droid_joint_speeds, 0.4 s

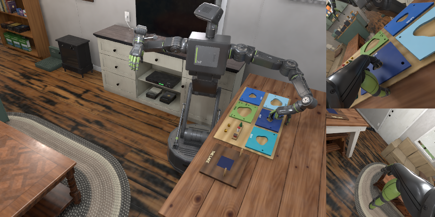R joints -33 72 77 130 89 -98 23, 300 -418 1089, 0 0 -100, 100 0 0, 96, tips 15 -12 123, 21 106 124, 4 106 125, -13 107 122, -28 104 102. L joints 66 78 -79 64 125 -97 -123, 342 517 864, -1 -4 -100, 26 96 -4, 77, tips 15 -1 124, 24 -93 126, 6 -93 125, -10 -40 66, -21 -39 60. Torso joints 398. Base. Camera 1731 111 1829, -79 -20 -58, -26 97 2

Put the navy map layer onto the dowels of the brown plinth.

[0.00, 0.00, 0.00, 0.00, 0.00, 0.00, 0.00, 0.00, 0.000, 0.000, 0.000, 0.000, 0.000, 0.000, 0.000, 0.000, 0.000, 0.000, 0.000, 0.000, 0.000, 0.000, 0.000, -0.01, -0.01, 0.01, -0.02, 0.00, 0.00, -0.01, 0.19, 0.000, 0.000, 0.000, 0.000, 0.000, 0.000, 0.000, 0.000, 0.000, 0.000, 0.000, 0.000, 0.000, 0.000, 0.000, 0.000, 0.000, 0.000, 0.000]
